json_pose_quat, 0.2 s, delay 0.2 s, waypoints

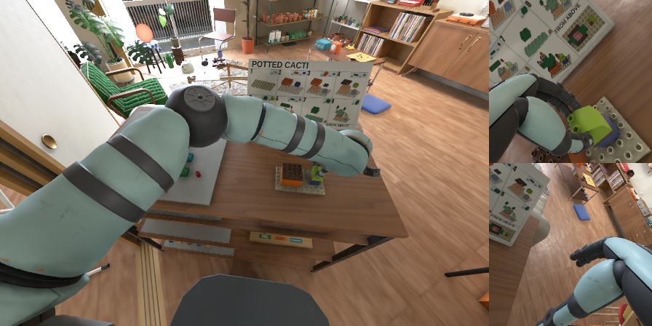R 449 -368 377, -8 3 -100, 90 -42 -9, 81, tips 13 -10 103, 18 89 104, 3 90 105. L 492 -174 72, 0 -1 -100, -100 0 0, 30, tips 13 -16 104, 21 -59 105, 6 -59 105. Base. Head 7 43. Camera 148 7 500, 62 9 -78, 12 -99 -2
{"right": {"position": [0.449, -0.368, 0.377], "rotation": [0.036, -0.843, -0.537, 0.023], "gripper": 0.081, "thumb": [0.013, -0.010, 0.103], "index": [0.018, 0.089, 0.104], "middle": [0.003, 0.090, 0.105]}, "left": {"position": [0.492, -0.174, 0.072], "rotation": [0.005, 0.706, -0.708, 0.003], "gripper": 0.030, "thumb": [0.013, -0.016, 0.104], "index": [0.021, -0.059, 0.105], "middle": [0.006, -0.059, 0.105]}, "base": [0.000, 0.000, 0.000], "head": [0.122, 0.748]}

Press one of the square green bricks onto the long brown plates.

{"right": {"position": [0.448, -0.369, 0.377], "rotation": [0.034, -0.840, -0.541, 0.022]}, "left": {"position": [0.490, -0.139, 0.107], "rotation": [0.003, 0.707, -0.707, 0.002], "gripper": 0.053, "thumb": [0.013, -0.006, 0.104], "index": [0.021, -0.073, 0.105], "middle": [0.006, -0.072, 0.105]}, "base": [0.000, -0.001, 0.001], "head": [0.123, 0.748]}
